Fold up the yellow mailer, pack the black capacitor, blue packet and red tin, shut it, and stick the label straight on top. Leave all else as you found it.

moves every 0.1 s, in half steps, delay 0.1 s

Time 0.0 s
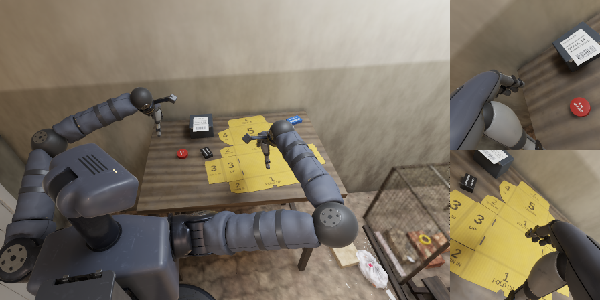C543 R531671426500600500487500599096t515488623i521606624m504606625r487607622l472604602e552625324 L427661466500600500512500401096t515512623i521394624m504394625r487393622l472396602e360627403

hold
R500496500 L500496500
R500488500e500488500 L500488500e500488500
R500476500e500476500 L500476500e500476500
R498466499e500464500 L498466499e498464499
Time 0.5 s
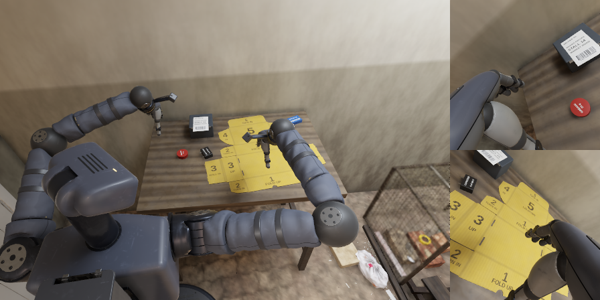C543 R531668426500600500487500599096t515488623i521606624m504606625r487607622l472604602e552622324 L427658466500600500512500401096t515512623i521394624m504394625r487393622l472396602e360624403

R498456499e500460500 L498456499e500458500
R498446499e500456500 L498446499e501454498
R500450500e500458500 L500452500e503456499
R500458500e500460500 L501458498e500458500
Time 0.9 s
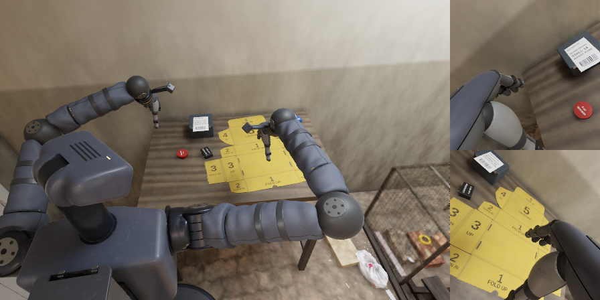C543 R531659426500600500487500599096t515488623i521606624m504606625r487607622l472604602e552616324 L427649466500600500513500401096t515512623i521394624m504394625r487393622l472396602e360617402

R500460500e500460500 L501460498e500460500
R500462500e500460500 L500460500e500460500
R500460500e500460500 L500460500e500460500
R498458499e500458500 L500458500e500458500
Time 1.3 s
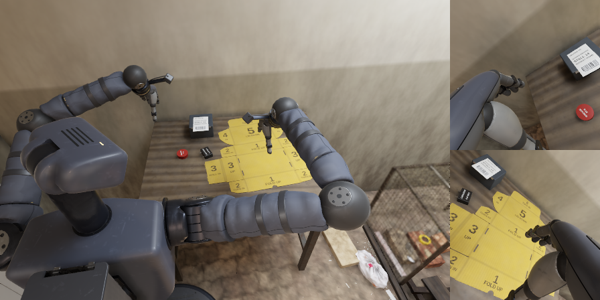C543 R531650426500600500487500599096t515488623i521606624m504606625r487607622l472604602e552605324 L427640466500600500512500401096t515512623i521394624m504394625r487393622l472396602e360606402

R498456499e500458500 L500456500e500458500
R500460500e500458500 L500460500e500460500
R500460500e500460500 L498460499e500460500
R500462500e500460500 L498462499e497462501
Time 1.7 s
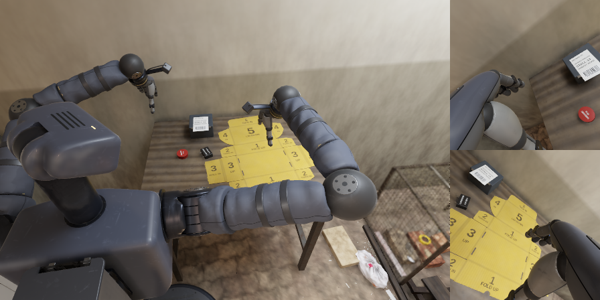C543 R531642426500600500487500599096t515488623i521606624m504606625r487607622l472604602e552598324 L427632466500600500512500401096t515512623i521394624m504394625r487393622l472396602e360599402

R500458500e500458500 L498460499e500458500
R498458499e500458500 L500458500e500458500
R501458498e500458500 L500458500e500458500
R501458498e500458500 L500458500e500458500
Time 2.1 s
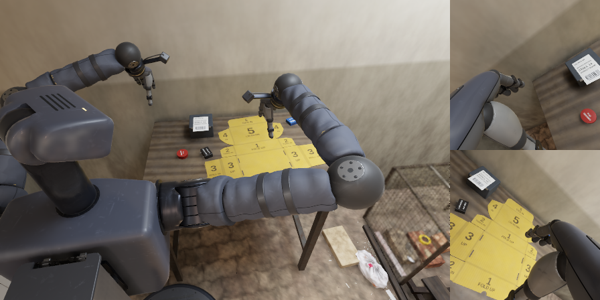C543 R531633426500600500487500599096t515488623i521606624m504606625r487607622l472604602e552589324 L427623466500600500512500401096t515512623i521394624m504394625r487393622l472396602e360591402

R500460500e500458500 L500460500e500458500
R498466499e500458500 L500466500e497462501
R498476499e500464500 L500476500e497470503
R500488500 L498488499
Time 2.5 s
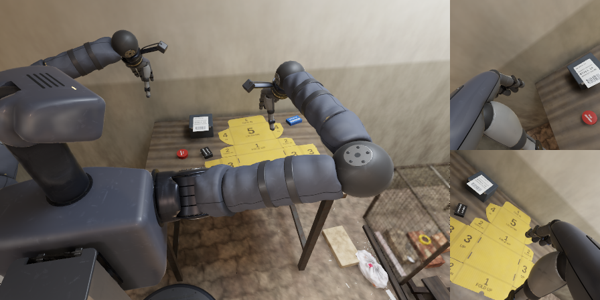C543 R531625425500600500487500599096t515488623i521606624m504606625r487607622l472604602e552580324 L427615466500600500512500401096t515512623i521394624m504394625r487393622l472396602e360582403

hold
hold
hold
L500498500
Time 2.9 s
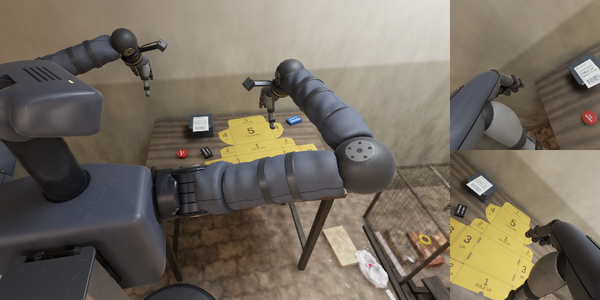C543 R531625426500600500487500599096t515488623i521606624m504606625r487607622l472604602e552578324 L427615466500600500512500401096t515512623i521394624m504394625r487393622l472396602e360580403

hold
B500500502
B499500508
B498500516
B497500523
R496498500 B497500530
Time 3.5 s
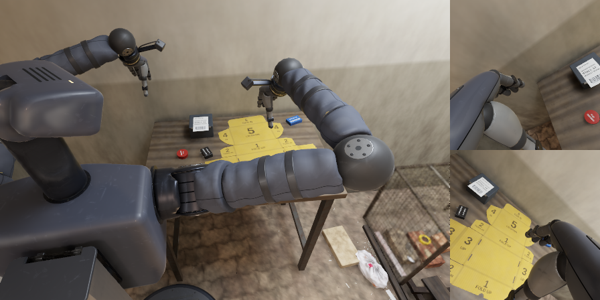C543 R528625428500600500484500599096t515488623i521606624m504606625r487607622l472604602e552578328 L423615466500600500515500401096t515512623i521394624m504394625r487393622l472396602e357580399

L496498498 B496500537
L496500500 B495500544
B495500550
R498498499 B494500555
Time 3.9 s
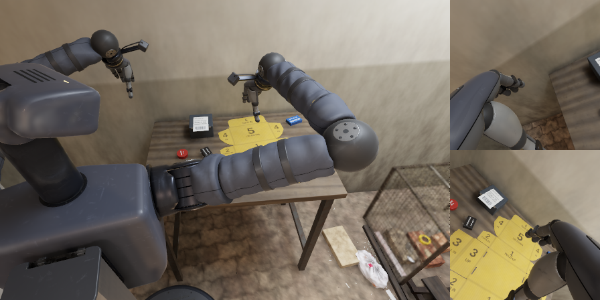C543 R516624436500600500475500597096t515488623i521606624m504606625r487607622l472604602e551578338 L408615463500600500525500403096t515512623i521394624m504394625r487393622l472396602e350580392

B493500561
B492500566
R498498499 L499498497 B492499571
B492499574
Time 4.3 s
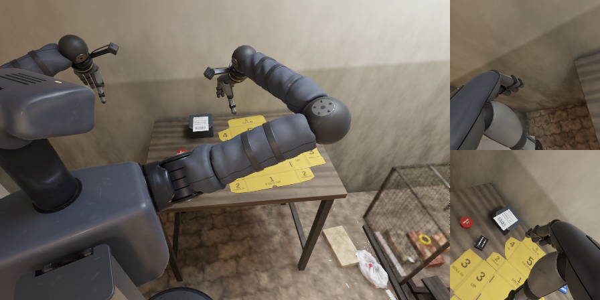C543 R494624448500600500458500591096t515488623i521606624m504606625r487607622l472604602e545578357 L383615456500600500541500409096t515512623i521394624m504394625r487393622l472396602e338580375

B492499578
R498500499 L498500499 B491499580
B491499583
L499498497 B490499585
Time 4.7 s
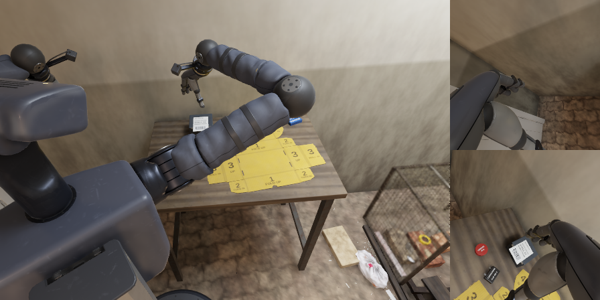C543 R459624457500600500436500577096t515488623i521606624m504606625r487607622l472604602e530578386 L350615436500600500563500423096t515512623i521394624m504394625r487393622l472396602e326580343

B490499586
B490499586
B491499586
B491499585
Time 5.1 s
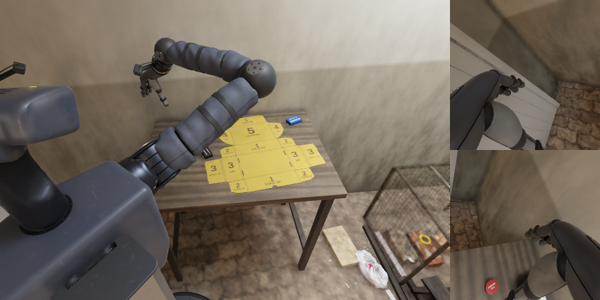C543 R423624457500600500419500558096t515488623i521606624m504606625r487607622l472604602e509578406 L323615409500600500581500441096t515512623i521394624m504394625r487393622l472396602e323580313

B491499584
B491499582
B491499579
B492499575
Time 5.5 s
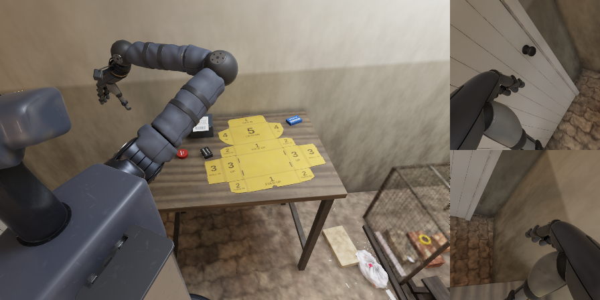C543 R393624450500600500408500539096t515488623i521606624m504606625r487607622l472604602e492578418 L305615381500600500592500460096t515512623i521394624m504394625r487393622l472396602e326580291

B492499571
L502500501 B493499567
R502500501 B493499562
B494499557
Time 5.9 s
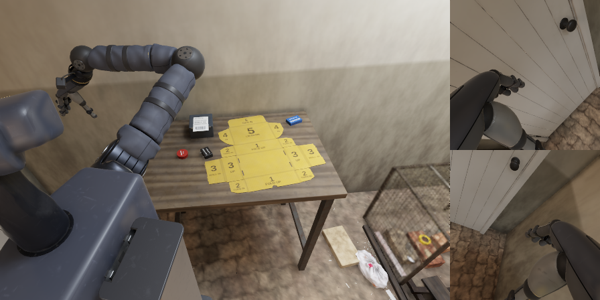C543 R363624435500600500401500516096t515488623i521606624m504606625r487607622l472604602e464578427 L295615348500600500599500483096t515512623i521394624m504394625r487393622l472396602e337580263

B494499551
B495499545
L501500503 B496499539
R501500503 B497499532
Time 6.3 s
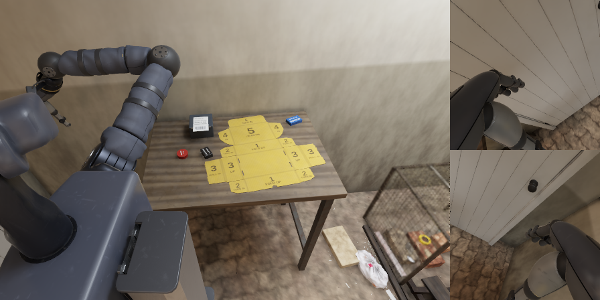C543 R349624424500600500400500503096t515488623i521606624m504606625r487607622l472604602e452578429 L292615328500600500600500496096t515512623i521394624m504394625r487393622l472396602e344580251

R501500503 B497499525
L499500502 B498499518
R504500502 L501498503 B499500511
B499500504
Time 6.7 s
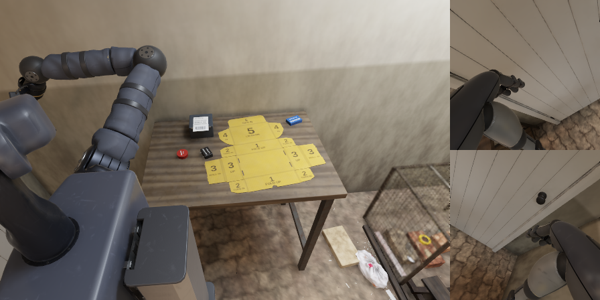C543 R340624416500600500400500495096t515488623i521606624m504606625r487607622l472604602e443578430 L292615316500600500600500504096t515512623i521394624m504394625r487393622l472396602e350580244

B494500500
B486500499
L504498500 B477500499
B468500497
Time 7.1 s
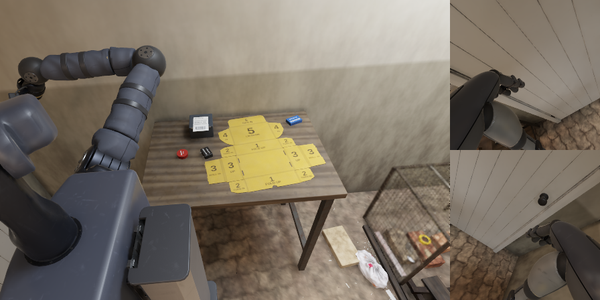C543 R341625416500600500400500494096t515488623i521606624m504606625r487607622l472604602e445578430 L293615316500600500600500505096t515512623i521394624m504394625r487393622l472396602e353580244

B460500496
B453500496
B446500497
B440500497
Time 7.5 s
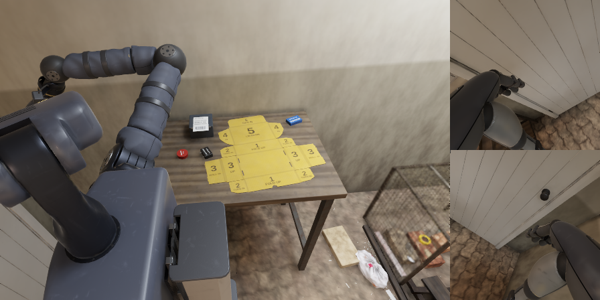C543 R361624417500600500400500494096t515488623i521606624m504606625r487607622l472604602e467578431 L313615317500600500600500505096t515512623i521394624m504394625r487393622l472396602e375580245

B435500497
B432500497
B430501498
B429501498
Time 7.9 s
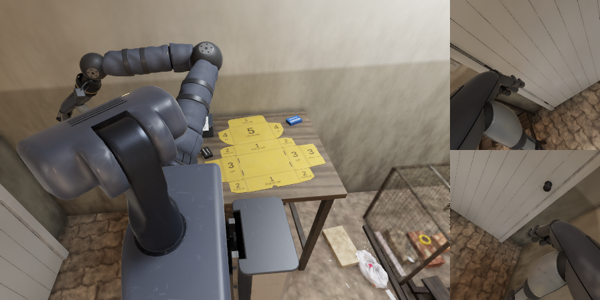C543 R390624419500600500400500494096t515488623i521606624m504606625r487607622l472604602e496578433 L341615318500600500600500505096t515512623i521394624m504394625r487393622l472396602e403580247

B428501499
B429500500
B432500500
B435500500
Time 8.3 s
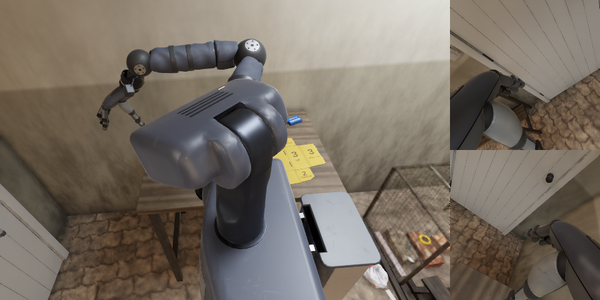C543 R420624420500600500400500495096t515488623i521606624m504606625r487607622l472604602e527578434 L371614320500600500600500505096t515512623i521394624m504394625r487393622l472396602e433580248

B439500499
B445500499
B452500499
B459500500
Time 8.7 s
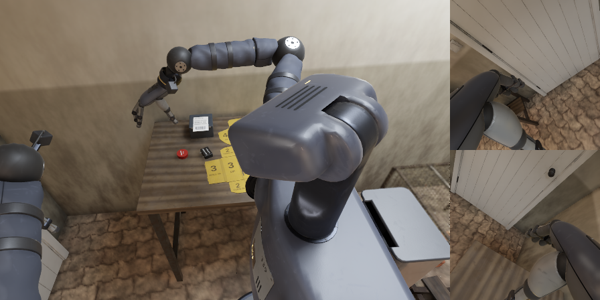C543 R443624421500600500400500495096t515488623i521606624m504606625r487607622l472604602e546578435 L394614321500600500600500504096t515512623i521394624m504394625r487393622l472396602e452580249

B467500500
B475500500
B484500500
hold
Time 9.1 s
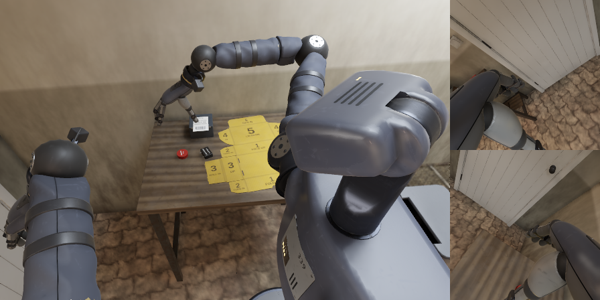C543 R458624422500600500400500495096t515488623i521606624m504606625r487607622l472604602e561578435 L409614322500600500600500504096t515512623i521394624m504394625r487393622l472396602e466580250

B499500501
B499500502
R496500498 B497500502
B496500501
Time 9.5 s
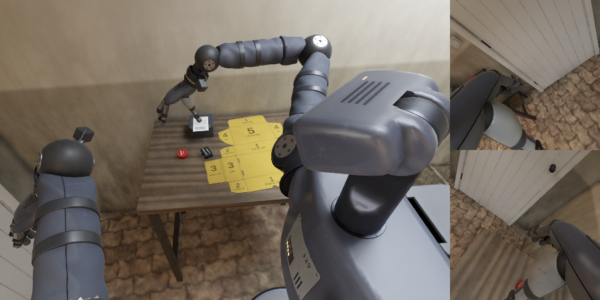C543 R459625422500600500400500495096t515488623i521606624m504606625r487607622l472604602e563578435 L410615323500600500600500504096t515512623i521394624m504394625r487393622l472396602e469580250

B496500501
B495500500
B493500500
B492500500
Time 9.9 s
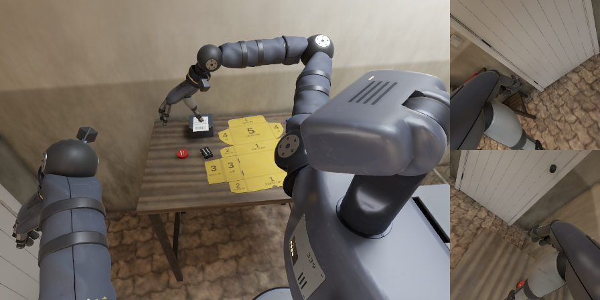C543 R462624422500600500400500495096t515488623i521606624m504606625r487607622l472604602e565578436 L413614322500600500600500504096t515512623i521394624m504394625r487393622l472396602e471580250

B492500500
B492500500
B491500500
B490500500
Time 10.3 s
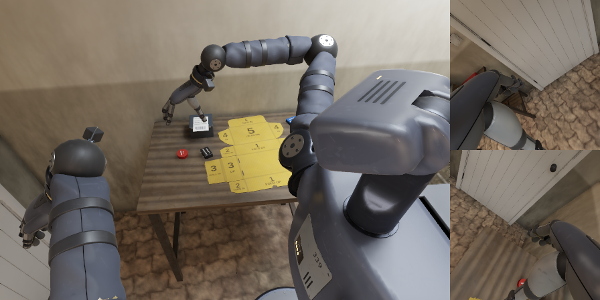C543 R465624422500600500400500495096t515488623i521606624m504606625r487607622l472604602e568578436 L416615322500600500600500504096t515512623i521394624m504394625r487393622l472396602e473580250

B490500499
B489500499
B489500500
B489500500
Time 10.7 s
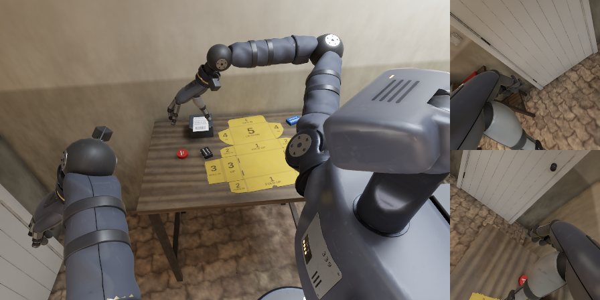C543 R469624423500600500400500495096t515488623i521606624m504606625r487607622l472604602e572578436 L420615323500600500600500504096t515512623i521394624m504394625r487393622l472396602e478580250

B489500500
B489500500
B489500500
B490500500
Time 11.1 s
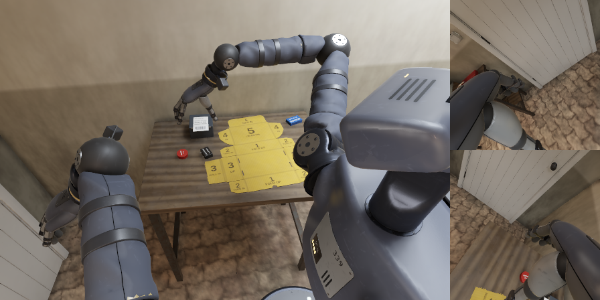C543 R474624423500600500400500495096t515488623i521606624m504606625r487607622l472604602e577578436 L425615323500600500600500504096t515512623i521394624m504394625r487393622l472396602e482580251

B490500500
B491500500
B491500500
B492500500
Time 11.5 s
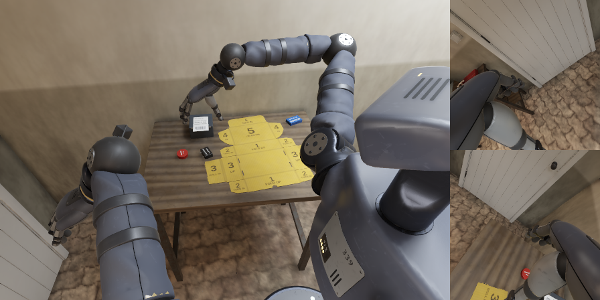C543 R479624423500600500400500495096t515488623i521606624m504606625r487607622l472604602e582578436 L429614323500600500600500504096t515512623i521394624m504394625r487393622l472396602e488580251

B492500500
B493500500
B494500500
B496500500
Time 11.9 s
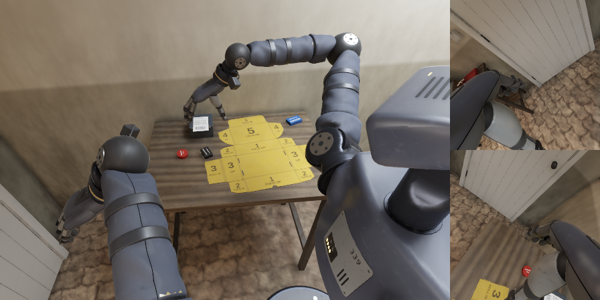C543 R482624423500600500400500495096t515488623i521606624m504606625r487607622l472604602e585578436 L433614323500600500600500504096t515512623i521394624m504394625r487393622l472396602e491580251

B497500500
B497500500
hold
hold
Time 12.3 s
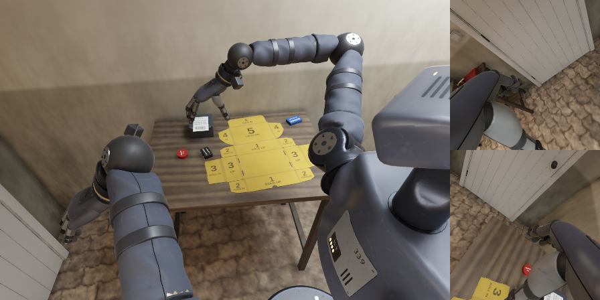C543 R483624423500600500400500495096t515488623i521606624m504606625r487607622l472604602e586578436 L434615323500600500600500504096t515512623i521394624m504394625r487393622l472396602e492580251

hold
hold
B499500500
hold
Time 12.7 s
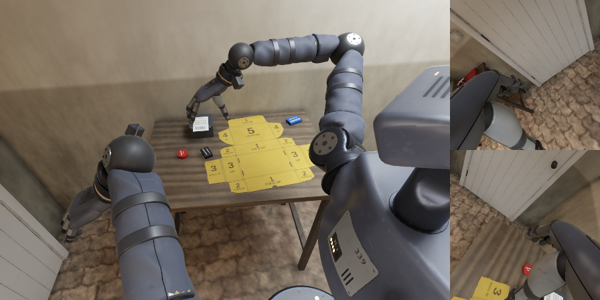C543 R483624423500600500400500495096t515488623i521606624m504606625r487607622l472604602e586578436 L434615323500600500600500504096t515512623i521394624m504394625r487393622l472396602e492580251

B498500500
B498500500
B497500500
B497500500
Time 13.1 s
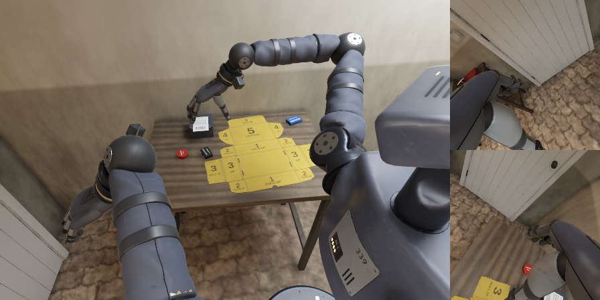C543 R484624423500600500400500495096t515488623i521606624m504606625r487607622l472604602e587578436 L435615323500600500600500504096t515512623i521394624m504394625r487393622l472396602e492580251

B497500500
B497500500
B496500500
B496500500
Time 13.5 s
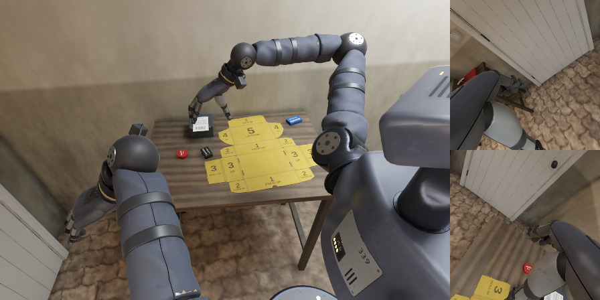C543 R485624423500600500400500495096t515488623i521606624m504606625r487607622l472604602e588578437 L436615324500600500600500504096t515512623i521394624m504394625r487393622l472396602e494580251

B496500500
B495500500
B495500500
B495500500
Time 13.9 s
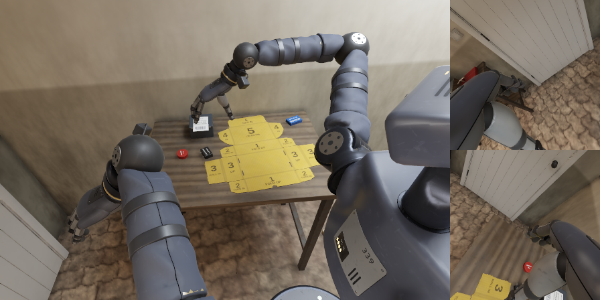C543 R487624423500600500400500495096t515488623i521606624m504606625r487607622l472604602e591578437 L438615324500600500600500504096t515512623i521394624m504394625r487393622l472396602e496580251

B495500500
B495500500
B495500500
B500500500
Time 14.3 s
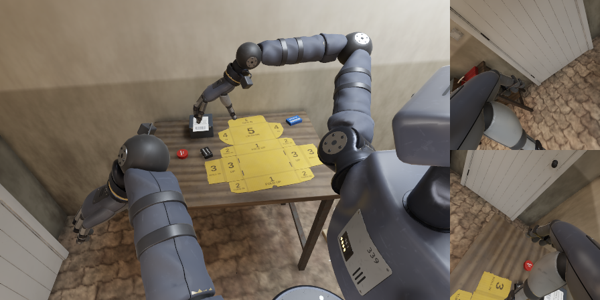C543 R489624423500600500400500495096t515488623i521606624m504606625r487607622l472604602e592578437 L440615324500600500600500504096t515512623i521394624m504394625r487393622l472396602e498580251

hold
hold
hold
hold
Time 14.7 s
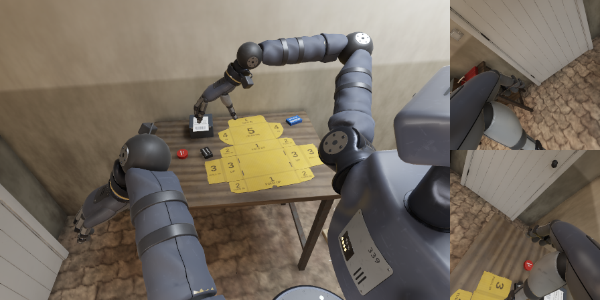C543 R489624424500600500400500495096t515488623i521606624m504606625r487607622l472604602e592578437 L440615324500600500600500504096t515512623i521394624m504394625r487393622l472396602e498580251

hold
hold
hold
hold
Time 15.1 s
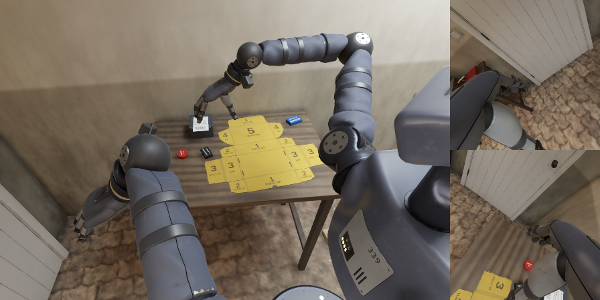C543 R489624423500600500400500495096t515488623i521606624m504606625r487607622l472604602e592578437 L440614324500600500600500504096t515512623i521394624m504394625r487393622l472396602e498580251

hold
hold
hold
hold
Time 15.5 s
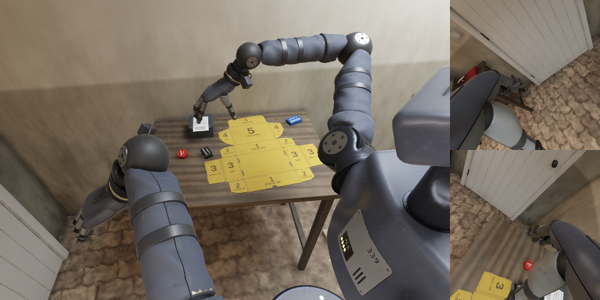C543 R489624423500600500400500495096t515488623i521606624m504606625r487607622l472604602e592578437 L440615324500600500600500504096t515512623i521394624m504394625r487393622l472396602e498580251

hold
hold
hold
B501500500
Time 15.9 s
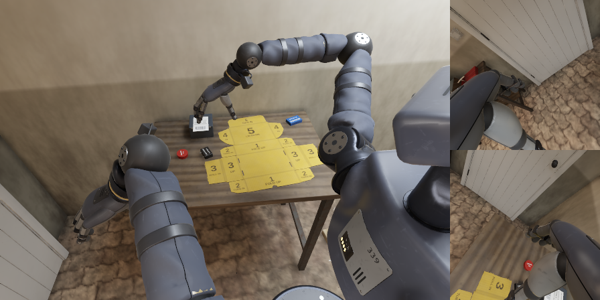C543 R489624423500600500400500495096t515488623i521606624m504606625r487607622l472604602e592578437 L440615324500600500600500504096t515512623i521394624m504394625r487393622l472396602e498580251

B503500500
B505500500
B506500500
B500500500
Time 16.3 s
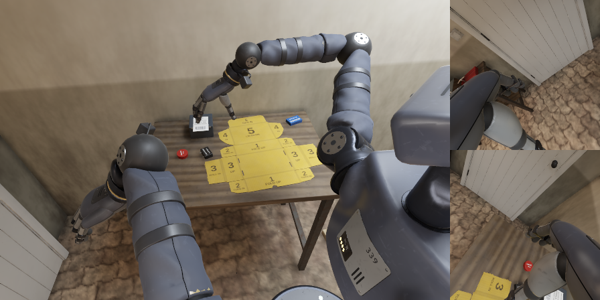C543 R487624423500600500400500495096t515488623i521606624m504606625r487607622l472604602e590578437 L438615324500600500600500504096t515512623i521394624m504394625r487393622l472396602e496580251

B503500500
B512500500
B520500500
B515500500
